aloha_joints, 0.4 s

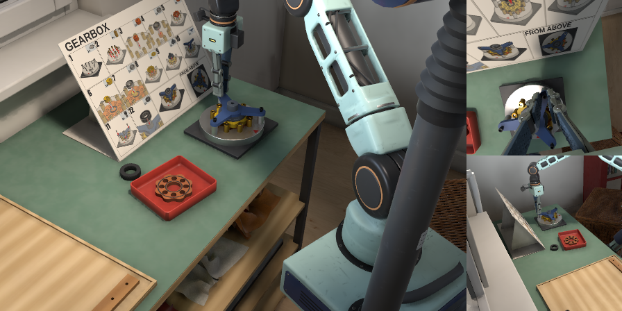R joints 14 51 5 63 -4 66 -32, 652 -129 90, 0 0 -100, 38 -93 0, 15. Torso joints 271. Base. Camera -346 660 903, 59 -50 -63, -62 -78 4
[0.251, 0.899, 0.088, 1.102, -0.074, 1.145, -0.553, 0.11, 0.271, 0.000, 0.000, 0.000]

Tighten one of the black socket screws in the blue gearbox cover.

[0.349, 0.910, 0.280, 1.107, -0.241, 1.157, -1.396, 0.11, 0.271, 0.000, 0.000, 0.000]
